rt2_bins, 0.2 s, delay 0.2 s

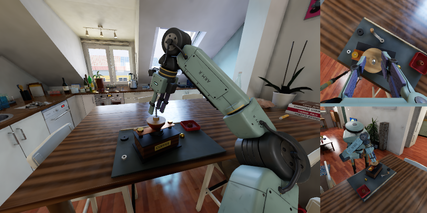R 655 132 198, 20 32 -93, 85 -52 0, 40. Base. Head 13 19. Camera 247 21 352, 92 21 -32, 22 -97 0

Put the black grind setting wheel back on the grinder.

0 130 153 138 128 128 110 140 128 128 128 128 128
